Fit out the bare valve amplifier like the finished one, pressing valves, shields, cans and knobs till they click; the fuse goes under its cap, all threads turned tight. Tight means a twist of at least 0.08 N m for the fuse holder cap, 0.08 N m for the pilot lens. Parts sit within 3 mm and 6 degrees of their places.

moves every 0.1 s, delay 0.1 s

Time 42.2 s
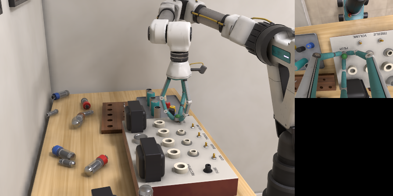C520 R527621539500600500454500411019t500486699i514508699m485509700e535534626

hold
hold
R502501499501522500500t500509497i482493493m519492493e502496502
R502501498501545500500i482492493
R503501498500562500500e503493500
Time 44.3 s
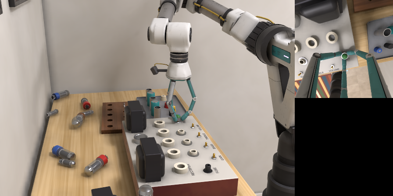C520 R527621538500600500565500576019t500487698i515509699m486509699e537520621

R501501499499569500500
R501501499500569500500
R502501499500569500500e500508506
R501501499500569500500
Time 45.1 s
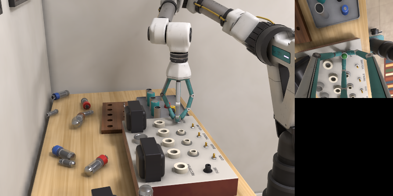C520 R527621539499600500581501442019t500486699i515508699m486508699e537520622

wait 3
Rt500505498i489498497m508496497
Rt500501500i500500501m500500501
Rt500499500i501501500m499500500
Rt500498500i501501500m499501500
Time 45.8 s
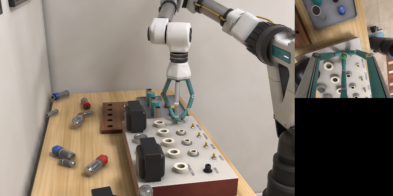C520 R527621539499600500579501439019t500485698i515508699m486508699e537520622

Ri501501499m498501499
Rt500498500i501501500m497502500
Rt500493500i506504499m494504500
Rt500493500i505504500
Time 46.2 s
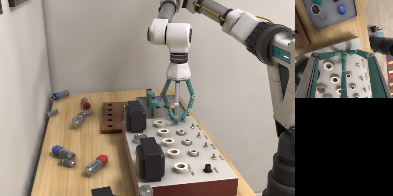C520 R527622539499600500579500439024t500483699i518509699m484509699e537520622

Ri503502500
Rt500498501
R501499499500488500500m499500500e502502503
R501499498500467500500
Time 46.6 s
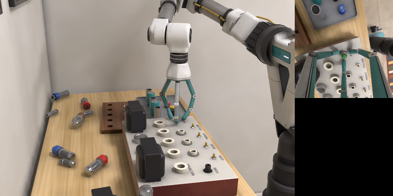C520 R527622539499600500579500438037t500475699i522513699m479513699e537520622

R501498498500447500500
R502498498500437500500e499512506
R502498498500433500500
R502499498500433500500e499511505
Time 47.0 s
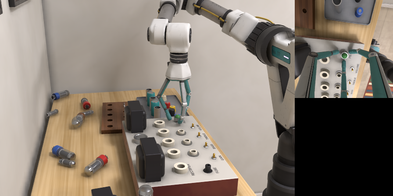C520 R527621539500600500599500485038t500475700i522512699m478513699e537523623

R502499498500432500500
R501499498500432500500e499510504
R502499499500432500500
R502499499500432500500
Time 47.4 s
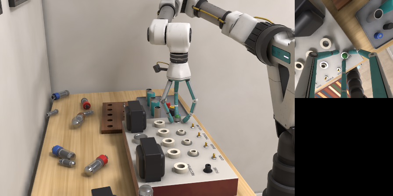C520 R527621538500600500579500562038t500475700i522512699m478513699e536526623

R503499499500432500500e500510506
R502499499500432500500
R502498499500433500500e501507506
R502498499500433500500
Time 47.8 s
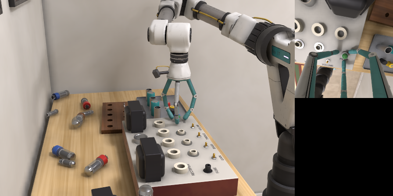C520 R527621538501600500509500600038t500475700i522512699m478513699e535529624

R502498500500432500500
R502499500500432500500e501509505
R502499500500432500500
R501499500500432500500e502506506
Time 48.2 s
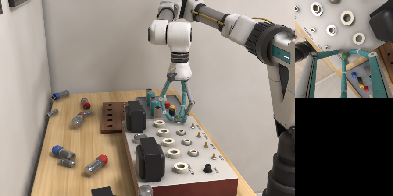C520 R528621538501600500434500575038t500475700i522512699m478513699e534532625

R501499500500432500500
R501499500500432500500
R501499500500433500500e502508506
R501498500500433500500
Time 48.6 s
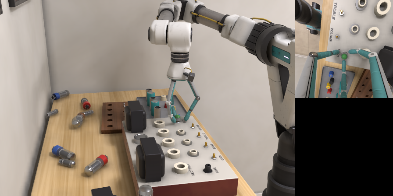C520 R528621539500600500401500513038t500475700i522512699m478513699e534534625

R501498499500444500500
R501499499500466500500
R501499499500485500500
hold
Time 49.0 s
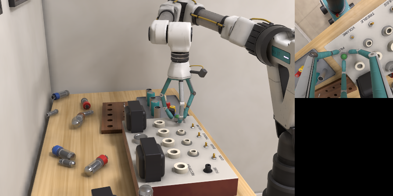C520 R528621539500600500420500440038t500475700i522512699m478513699e534536626

hold
hold
Rt500503500i498499500m502499500
Rt500505500i496498500m504498500
Rt500506500
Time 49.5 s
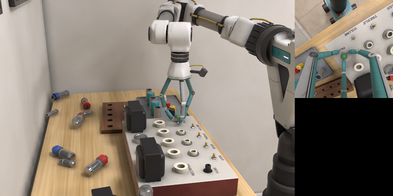C520 R528621539500600500422500437035t500477700i521512699m479512699e534537626

Rt500505500i496498501m504498501
Rt500505500i496498501m504498501
Rt500505500i496498500m504498500
Rt500505500i494497500m500500499
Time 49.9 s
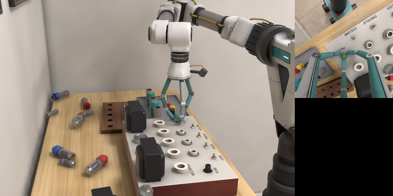C520 R528621539500600500422500437024t500484700i516509700m482510700e534537626

Rt500501499i495497499
Rt500500499i499499499
Rt500506498i495497498m508495498
Rt500509498i492495497m512493497
Rm510494497
R501499499500504500500t500508498i490495497m511494497
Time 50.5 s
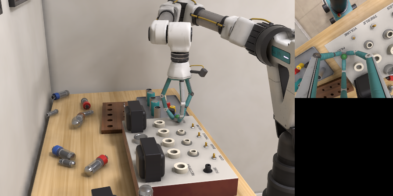C520 R528621539500600500422500437020t500486699i513508699m483510699e534537626

R501499498500523500500t500509497i489494496m512493496e503496503
R501499498500544500500t500510497
R501499498500560500500i488494496m512492496
R501499498500566500500e503496501
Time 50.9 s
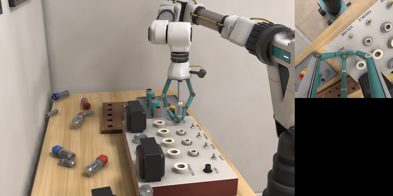C520 R528621539500600500410500457019t500486699i513507699m484510699e534535626

R501499498500568500500i487494495m513491495
R501499498501568500500t500511496i485493494m514490495e502494501
R501499498500568500500t500512496i483492493m516489494
R501499498500568500500e504492501
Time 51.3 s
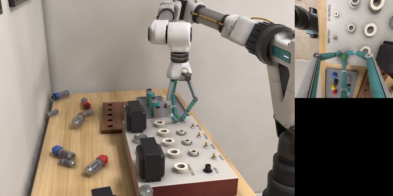C520 R528621539500600500403500525019t500487699i514507699m484510699e534533625

R501499499500568500500m516488494
R501499499500568500500
R501499499500568500500e505492502
R502499499500568500500
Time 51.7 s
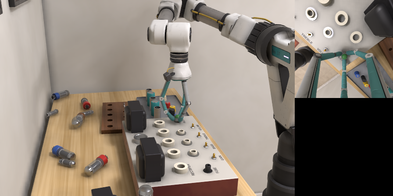C520 R527621538500600500461500592018t500488699i514507699m485510699e535531625

R502499499500568500500
R502499499500568500500i481494493m514488494e504494502
R502499499500568500500
R502499499500568500500e504492500
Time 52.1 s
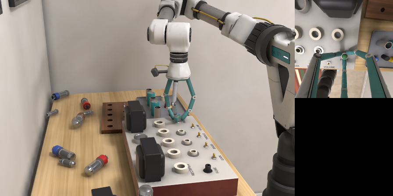C520 R527621538500600499540501591018t500487699i515507699m486510699e536528624

R503499499500568499500
R503499499500568499500e505490500
R503499499500568500500i480495493m512489495
R503499499500568500500
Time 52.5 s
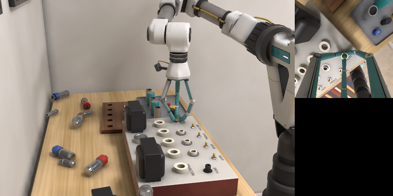C520 R526621539500600499594500533018t500487699i515507699m486509699e537525624

R503499498500569500500
R503499498500569500500e504491499
R503499498500568500500e503496501
R503499497500564500500e501503504
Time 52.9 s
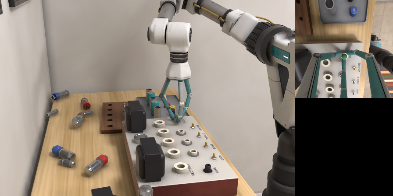C520 R527621539500600500588500453018t500486699i514507699m485508699e538521622

R502499497500545500500i480495493m514492495
R502499497500524500500
hold
hold
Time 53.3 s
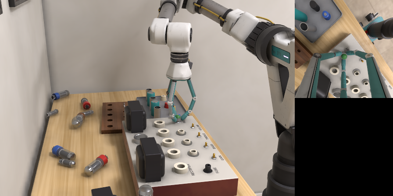C520 R527621540500600501547501412018t500486699i513507699m484508699e537521622

hold
Ri482494494m515493495
Rt500507498i491497497m508497498
Rt500501500i500501500m500500501
Rt500499500i501501500m499500500
Rt500499500i501501500m499501500
R501499498t500499499i501501500m498501499
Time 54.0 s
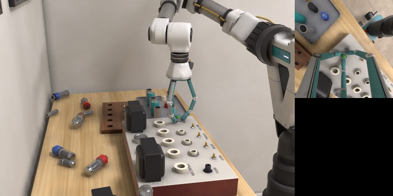C520 R527621539500600501545501411022t500484700i515508699m483508700e537521622

Rt500499500i502502500m498502500
Rt500491499i507504500m494504500
Rt500490500i506504500m496504500
Rt500493500m498502500
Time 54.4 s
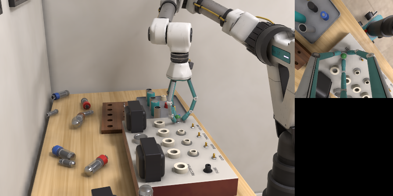C520 R527621539500600500546501411029t500480700i518510699m480510700e537521622

Rt500499500
R501499499500488500500t500501500
R501499499500466500500
R500499499500446500500t500501500e500512507
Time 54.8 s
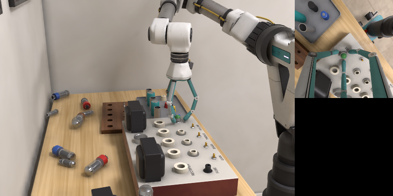C520 R527621539500600500549500413039t500473699i522512699m478512700e537521622

R500499499500436500500
R500499498500433500500e500511508
R501499498500432500500
R501499498500432500500
